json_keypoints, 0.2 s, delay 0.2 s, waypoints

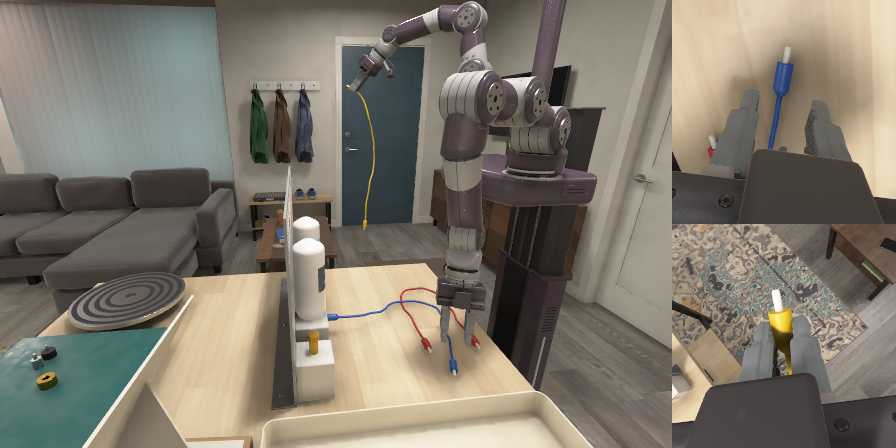R 398 -463 632, 56 -35 -75, -53 -85 0, 15. L 309 376 73, 9 21 -97, 94 -35 1, 38. Base. Camera 632 938 540, -10 -94 -33, -99 11 -1
{"right": {"points": [330.5, -421.2, 722.0, 407.1, -448.5, 632.0, 388.5, -478.3, 632.1]}, "left": {"points": [298.4, 350.5, 189.6, 336.3, 365.9, 73.1, 281.6, 386.4, 72.7]}, "base": [0.0, 0.0, 0.000]}

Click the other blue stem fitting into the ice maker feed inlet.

{"right": {"points": [331.8, -422.8, 722.4, 403.8, -455.9, 631.7, 393.1, -472.8, 631.6]}, "left": {"points": [299.0, 350.0, 185.4, 336.6, 365.8, 68.8, 282.0, 386.4, 68.6]}, "base": [0.1, 0.1, 0.000]}
